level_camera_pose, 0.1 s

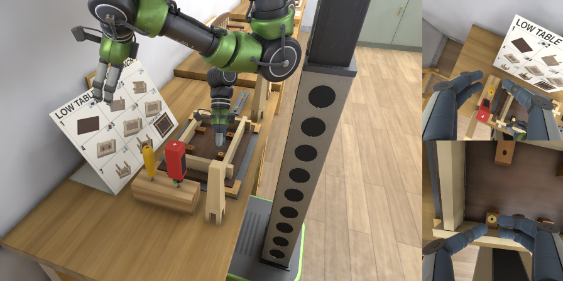R 29 579 712, 0 100 0, 7 0 100, 15, tips 0 -17 129, 12 15 131, -12 16 131. L -235 293 556, -36 93 -2, 1 2 100, 33, tips 0 26 145, 12 -25 146, -12 -25 146. Base. Camera 1413, 0 61 79, 100 0 0
R507645428500600500507500600015t500500500i500500500m500500500 L441573389464593498501502600033t500500500i500500500m500500500 B500500500

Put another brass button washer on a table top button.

R507645429500600500507500600015 Lt500499500i500501500m500501500
